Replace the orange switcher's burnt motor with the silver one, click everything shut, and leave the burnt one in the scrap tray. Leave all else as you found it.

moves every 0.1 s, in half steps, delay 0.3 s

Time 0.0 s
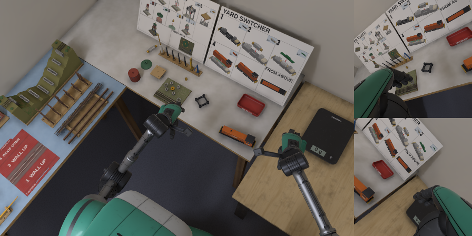C564 R563779342500600499531501595096t515488623i521606624m504606625r487607622l472604602e574723236 L469786376499600500469499405096t515512623i521394624m504394625r487393622l472396602e409799328

hold
Rm500498500
Ri498500500m500481499r500489501l500498501
Ri496500500m500456485r500458494l502476507
Ri495500500m502445462r502437467l506446496
Rm502460457r503450448l507440468
Ri498500500m502483470l505462455
Rl501489465
Rm500499494l500500486
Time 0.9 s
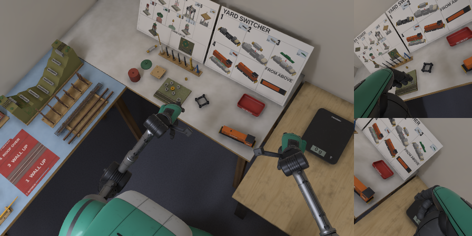C564 R563779342500600499531501595075t515488623i517605624m505552599r489549602l476561605e574723236 L469786376499600500469499405096t515512623i521394624m504394625r487393622l472396602e409799328

Rm500500495r500501495l500501494
Lm500502500
Li498500500m500519499r500511501l500502501
Li496500500m500544485r500542494l502524507
Li495500500m501555462r502563467l506554496
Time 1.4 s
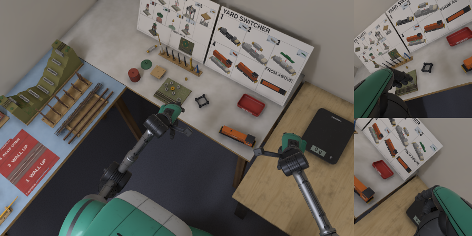C564 R563779342500600499531501595071t515488623i515605624m506543575r490540568l478538561e574723236 L469786376499600500469499405096t515512623i521394624m504394625r487393622l472396602e409799328

Lm502540457r503550448l507561468
Li498500500m502517470l505538455
Lm501504488l501510465
Lm500501494l500499487
Lm500500495r500499495l501500495
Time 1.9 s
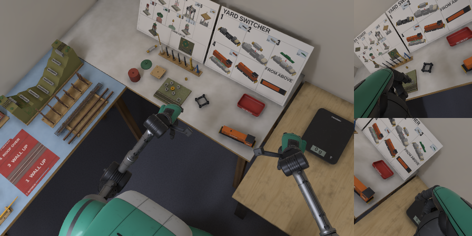C564 R563779342500600499531501595071t515488623i515606624m506544574r490540566l478539560e574723236 L469786376499600500469499405073t515512623i516396624m505453591r489457590l477451597e409799328

Ll501499497 B502501496
Lr500500498l501500498 B509505485
Lr500500499l500500499 B517511469
Ll500500499 B526516454
B533519443
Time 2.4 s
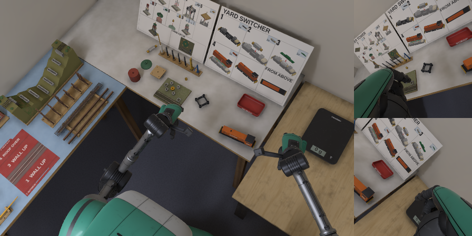C564 R563779341500600499531501595071t515488623i515606624m506544574r490540566l478539560e574723235 L469786376499600500468499405072t515512623i515394624m506456574r490460567l479461561e409799328

B538521435
B539521430
B539521431
B536520436
B531518445
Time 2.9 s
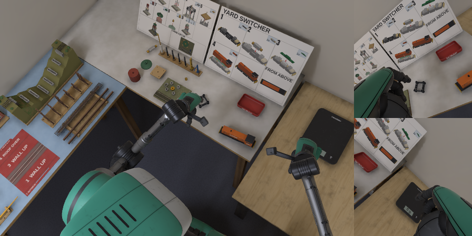C564 R575779337500600499548501588071t515488623i515606624m506544574r490540566l478539560e568723231 L489786388499600500452499412072t515512623i515394624m506457574r490460566l479461560e420799349

B524514458
B515509473
hold
L499496494
hold
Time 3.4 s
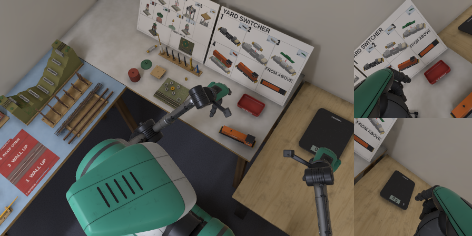C564 R587779329500600499563501578071t515488623i515606624m506544574r490540566l478539560e559723225 L512786395499600500437499422072t515512623i515394624m506457574r490460566l479461560e439799371

hold
hold
R500500502
hold
hold
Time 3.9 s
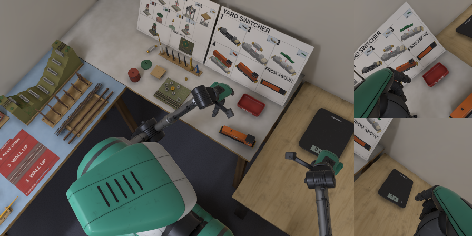C564 R588779327500600500565500576071t515488623i515606624m506544574r490540566l478539560e558723225 L514786394499600500435499424072t515512623i515394624m506457574r490460566l479461560e441799373

hold
hold
R471534489506494499500t500501500i500499500 L497518494493496489500t500499500i500501500e476516496
R440566478515488495500t500506502i500494502 L491534487486492479500t500494502i500506502e451532491
R416586478521484494500t500511501i500489501 L486546481481490472500t500489501i500511501e433542485
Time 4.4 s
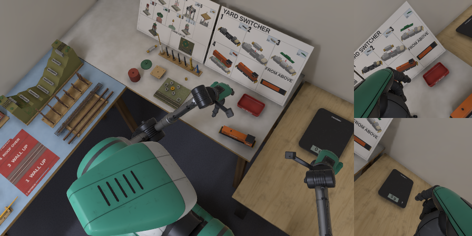C564 R588779327500600499564501576071t515488623i515606624m506544574r490540566l478539560e558723225 L514786395499600500435499424072t515512623i515394624m506457574r490460566l479461560e441799373

R411580487521484494500t500515501i500485501e479686450 L486542481481490470500t500485501i500515501e431540481
R410570511516486500500i500488500 L488546483481490472500i500512500e435542468
R417558532512490505500t500510500i500489500 L489546485481490472500t500490500i500511500e440542456
R431538548505492509500t500510500i500495500e531346555 L489540487484492476500t500489500i500510500
R443526551501494510500t500505500i500496500 L489534489486492481500t500489500i500510500m500500499r500500499l500500499
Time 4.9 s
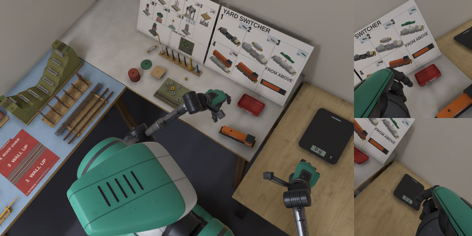C564 R572795324503599513556488582050t515502625i515591626m506544574r490540566l478539560e557752214 L513795390519598488441502419051t515498625i515409626m506456574r490460566l479461560e429806370

R450516555501496512500t500503500i500496500 L491528489488494483500t500500499i499500500m500499500r499500500l500499500
R447514567501496514500t500499500i500498500e526436601 L493534487486492479500t500498500i499500500m500500501l500500501
R438514580500494516500t500513499i500487499m500500498r500500498l500501498 L492542483484492476500t500488499i501513498m500500499r500500499l500500499
R429516592502494516500t500501500i500499500m501500500r500500499l500501500 L490548481482490474500t499500500i500501500m500501500r501500500l500501500
R426516595502494518500t500500499m500500501r500500501 L488548483483490472500t500501500i500498500
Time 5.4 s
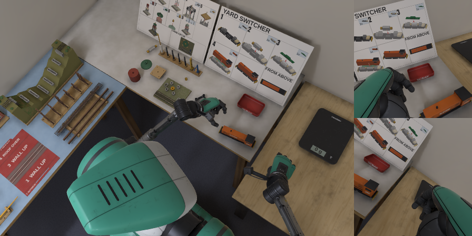C564 R557803335496599516552488584037t515511625i515582626m506544574r490540566l478539560e561730226 L511803387536591478446501416033t515487625i515421626m506456574r490460566l479461559e417814360

R426516595502494518500t500496500m500500501r500500501 L489534487486492479500m500500501r500500501l500500501
R427516593502494518500 L495516493i500498500
R427516593502496518500 Li500499500
R429516594502496518500
R447510569
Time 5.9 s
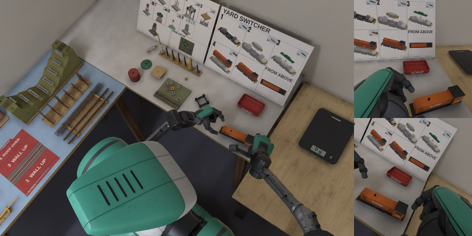C564 R538807358480597516549496587033t515513624i515580626m506543574r490540566l478540560e565722257 L509813382557577470453500412031t515485624i515422625m506457574r490460566l478461560e405820344

R475504534501498506500
R495498508
hold
hold
hold
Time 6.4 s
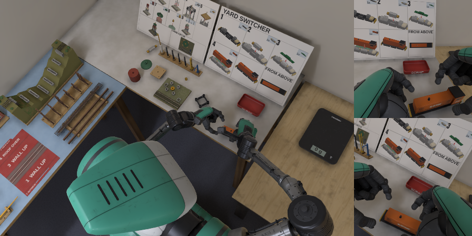C564 R525811374470594515546500589033t515513624i515580626m506544574r490540566l478540560e562723278 L510813383557577470453500412032t515485624i515421625m506457575r490460566l478461560e404820343

hold
R500498502
R502498502
hold
hold
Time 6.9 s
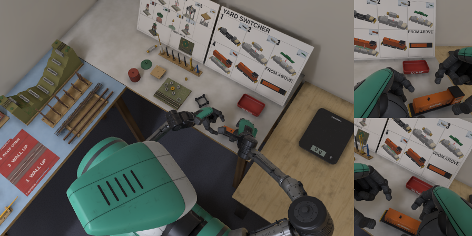C564 R526810374470594516546500589033t515513624i515580626m506544574r490540566l478540560e562724278 L510813382557577470453500412032t515485624i515421625m506457575r490460566l478461560e404820343

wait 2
R506498497500500498500
R519496492499500494500
R538492484497500490500
R557488475495498485500
R574484465496498482500e502478454
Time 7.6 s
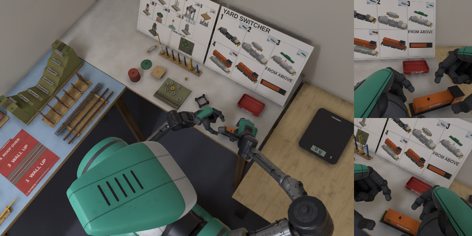C564 R526810374470594516546500589033t515513624i515580626m506544574r490540566l478540560e562723278 L510813382557577470453500412032t515485624i515421625m506457575r490460566l478461560e404820343

R587478454494496477500e501478444
R598474443492496475500e498472434
R603468436490496475500e495472427
R601464427490496477500
R598464419490494479500
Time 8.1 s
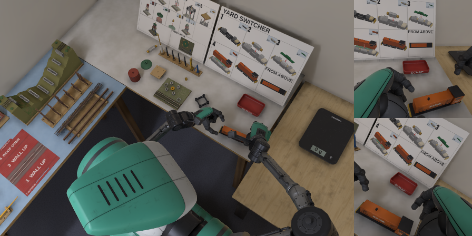C564 R541807367482598512545497589033t515513624i515580626m506544574r490540566l478540560e562719268 L510813382557577470453500412032t515485624i515421625m506457575r490460566l478461560e404820343

R591462414492490481500
R577466411494488483500e483498402
R561470413495484485500e481508402
R546476418499484490500e481524404
R538486423500490498500e485548404
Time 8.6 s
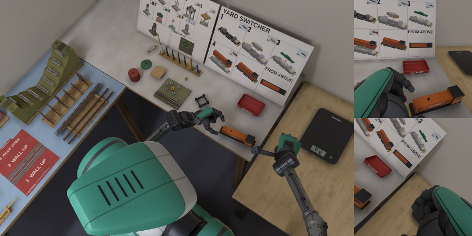C564 R567799348501600506539495592033t515513624i515580626m506544574r490540566l478540560e561714247 L510813382557577470453500412032t515485624i515421625m506457575r490460566l478461560e404820343

R528500434505504513500e490576413
R516512455510516525500e497598427
R504520476513522533500e501610448
R490520495514522538500e501614466
R479522508514518538500e500614482
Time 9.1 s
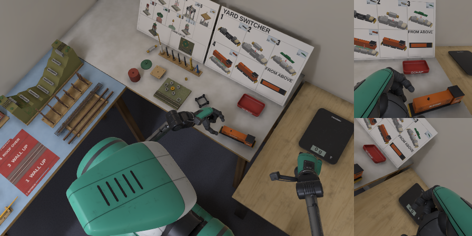C564 R578794329504600507531492595033t515513624i515580626m506544574r490540566l478540560e557723222 L510813382557577470453500412032t515485624i515421625m506457575r490460566l478461560e404820343

R468520519514512538500
R461518526513508535500 L500498500
R455514534511504533500e496600518
R450508537511500531500e495592526
R450502539511498527500e493582529
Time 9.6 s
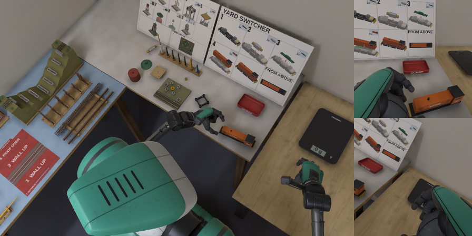C564 R574799329476595521548493587033t515513624i515580626m506544574r490540566l478540560e557752214 L510813382557577470453500412032t515485624i515421625m506457575r490460566l478461560e404820343

R498502498500500500500 L500500500
hold
hold
hold
hold
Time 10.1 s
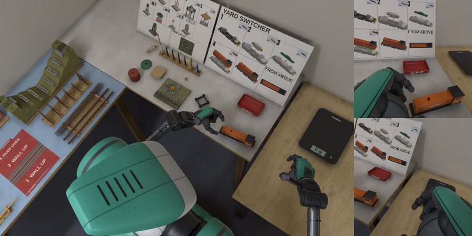C564 R568800334462589526550496586033t515513624i515580626m506544574r490540566l478540560e557764217 L509813382557577470453500412032t515485624i515421625m506457575r490460566l478461560e404820343

R469508531496500500500
R438516562494498497500
R502504498500500500500
hold
hold
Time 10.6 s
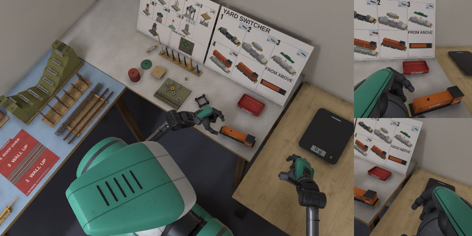C564 R567800334463589525550496586033t515513624i515580626m506544574r490540566l478540560e557764217 L509813382557577470453500412032t515485624i515421625m506457575r490460566l478461560e405819343

hold
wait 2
R502492500e500498502 L500490498e500494498
R500478498e496492502 L500476498e502480496
R500460498e494484501 L500460500e503462494
R498448498e492476501 L500450500e503452494
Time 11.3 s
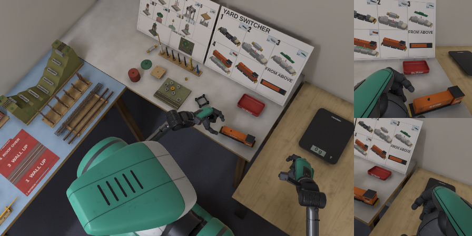C564 R567801334463590525550497586033t515513624i515580626m506544574r490540566l478540560e557764217 L510813383557577470453500412032t515485624i515421625m506457575r490460566l478461560e404820343

R500440500e494472503 L498440500e505448494
R500444498e494470503 L498444500500500500500e505448494
R500448500e494468503 L500448500e501450494
R500456500e494468503 L502456500e499452494
R500456500e494468503 L500456500e499452494
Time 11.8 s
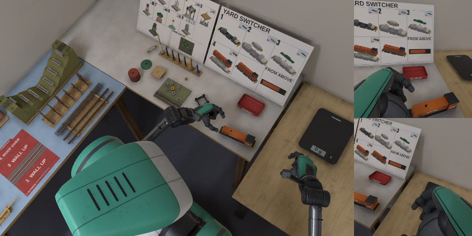C564 R567790333463590525550496586033t515513624i515580626m506544574r490540566l478540560e555760218 L510803382557577470453500412032t515485624i515421625m506457575r490460566l478461560e406811342

R500458500e494468503 L500458500e499452494
R500456500e494466503 L500456500e499452494
R500458500e494466503 L500458500e499452494
R500462500e494468503 L500462500e497452492
R500474500e494472503 L500474500e495456489
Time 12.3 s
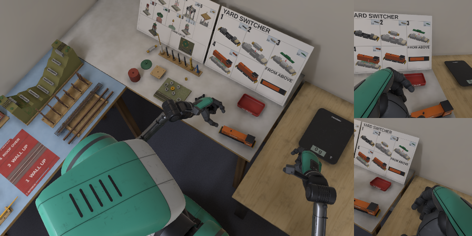C564 R567779333463590525550497586033t515513624i515580626m506544574r490540566l478540560e554752219 L510792382557577470453500412032t515485624i515421625m506457575r490460566l478461560e406798341

Le497474492
hold
hold
hold
hold
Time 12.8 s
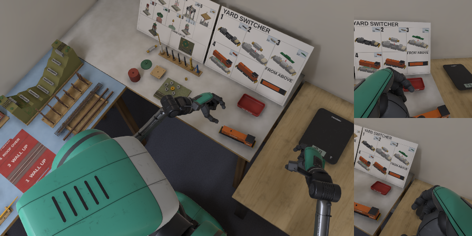C564 R567770333463590525550496586033t515513624i515580626m506544574r490540566l478540560e552744219 L510782382557577470453500412032t515485624i515421625m506457575r490460566l478461560e405788339

hold
B500503496
B499513484
B499526470
R493496505 B498535460
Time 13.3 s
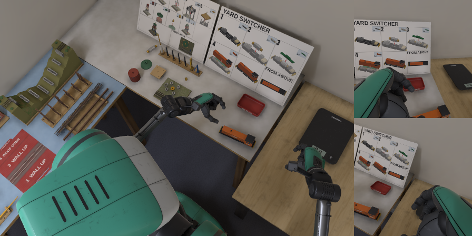C564 R567771333463590525550497586033t515513624i515580626m506544574r490540566l478540560e552745219 L510783382557577470453500412032t515485624i515421625m506457575r490460566l478461560e405788339

B499535460
B498526470
hold
hold
hold
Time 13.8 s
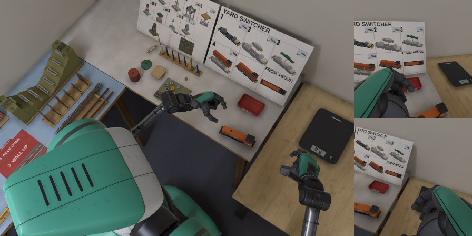C564 R562770329466590528559497581033t515513624i515580626m506544574r490540566l478540560e536745217 L509783383554577464445500417032t515485624i515421625m506457575r490460566l478461560e402788350

R505502494500500502500
hold
hold
hold
hold
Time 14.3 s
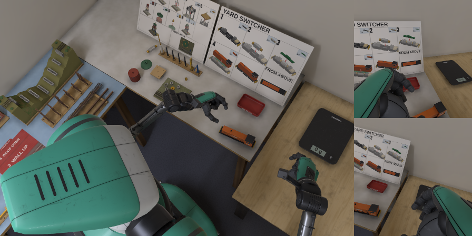C564 R562771327466589529561497579033t515513624i515580626m506544574r490540566l478540560e532745216 L511783382552577463443500418032t515485624i515421625m506457575r490460566l478461560e401788353

hold
hold
hold
R498502504
R499512508
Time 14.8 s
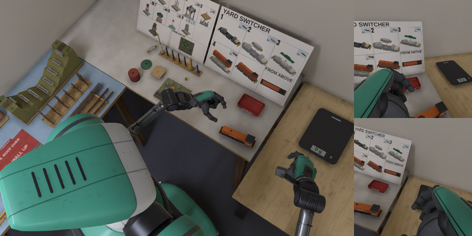C564 R561771327466590529561497580033t515513624i515580626m506544574r490540566l478540560e532745216 L510783383553577463443500418032t515485624i515421625m506457575r490460566l478461560e401788353

R500530516e496528518
R497548528e493546531
R488566541498500502500e490562545
R478578556496500502500e486570559
R465588571496496500500e479576570
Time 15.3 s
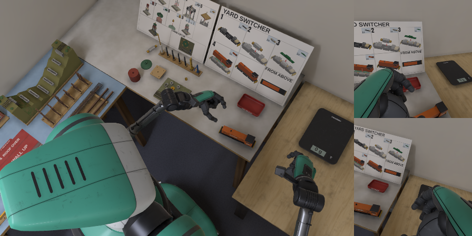C564 R561772329466590529561497580033t515513624i515580626m506544574r490540566l478540560e532747218 L510783383553577463443500418032t515485624i515421625m506457575r490460566l478461560e401788353

R452590584494494497500e472576582
R435588592494492495500e465574589
R422578599494490495500e459568592
R412566598495488493500e455558592
R411550594495488491500e455546588
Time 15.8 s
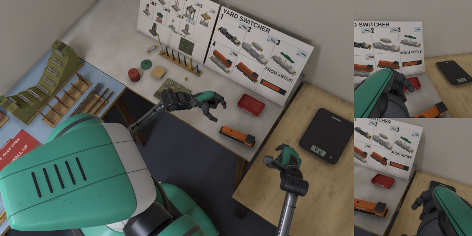C564 R555793344465590525558500581033t515513624i515580626m506544574r490540566l478540560e528764233 L510783383553577463443500418032t515485624i515421625m506457575r490460566l478461560e401788353

R415536584497488492500e458534578
R427524569497490492500e464524565
R443514551499492494500e469514547
R463506533500496496500e479508528
R483502514500498498500
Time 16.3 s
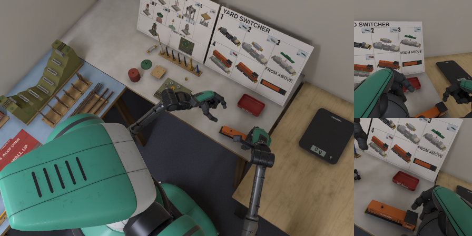C564 R534808367467593518550501587033t515513624i515580626m506544574r490540566l478540560e517777256 L510783383553577463443500418032t515485624i515421625m506457575r490460566l478461560e401788353

hold
hold
hold
hold
hold
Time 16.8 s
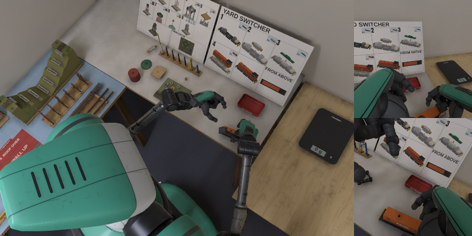C564 R526810374469594515546501589033t515513624i515580626m506544574r490540566l478540560e513779263 L510783383553577463443500418032t515485624i515421625m506457575r490460566l478461560e401788353

R500498498
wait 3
R501524514t500506500i500496500 L506536499500496500500t500495500i500504500e479498510
R501548526i500495500 L512574499500492500500i500505500e470500501
R499558530t500506500i500495500 L516598500500492500500t500495500i500505500
R502550522i500496500 L516596500500490500500t500496500i500505500
R501544512t501515497i501484497m500500498r500500498l501500498 L517594496500490500500t500490498i501510498m500500499r500500499l501500499e490504481
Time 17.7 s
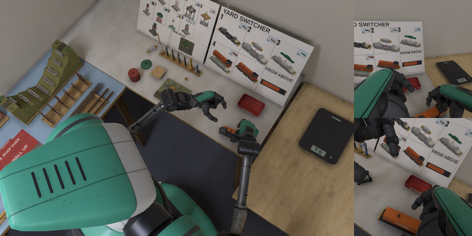C564 R526811375469594516546500589032t515515624i515579626m506544574r490540566l478540560e513779263 L510785383553577464443500418030t515484624i515422625m506457575r490460566l478461560e400788354

R502536502t500501500i500497500m500501500r499500500l501499500 L517594496500490500500t500499500i500502500m500500499r499500500e491500493
R498520500i499503500m500500501r500500501 L514592497500492500500t500494499i500506499r500500499e497502492
R498508500i499507501m500500501r500500501 L512586499500492500500t500503501i500497501m500500501r500500501e501502492
L508568499i500498501e498500504
L504548500e497498510
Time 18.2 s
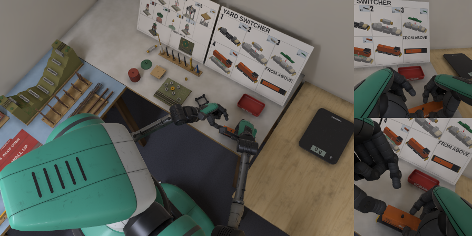C564 R526824379469594515546501589012t516527623i516566624m506544573r490540565l479539559e511780268 L514809383555577468450500413016t515475624i516432624m506457574r490460566l479461559e396789350

L500538500e498498502
L500536500e500500496
L500524500500498500500e500500496
L500510500
hold
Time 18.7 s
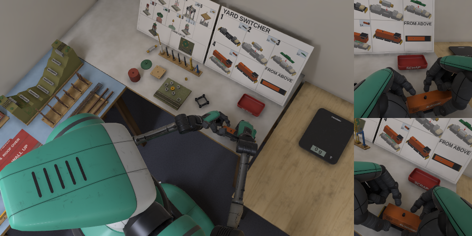C564 R526825380469594516546500589022t515521624i515573625m506544574r490540566l479539560e510780268 L516825383557577470453500412020t515477624i515429626m506457575r490460567l479461559e396789351

R500498500
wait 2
Lt500496500i500504500
Lt500494500i500507500
hold
Lt500495500i500502499
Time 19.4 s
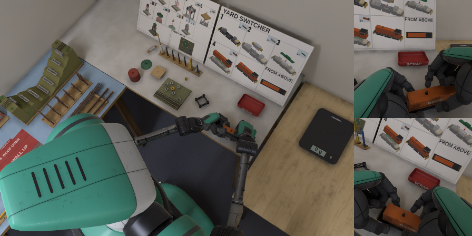C564 R526825379469594516546500589022t515521624i515573625m506544574r490540566l479539560e510780268 L516828383557577470454500411020t515477624i515429626m506457575r490460567l479461559e396789350

Lt500496500
Lt500500499i500503500
L500500500i500504500m500500499r500500499
L502506500m500500498r500500498
L504512500t500499500l500500499
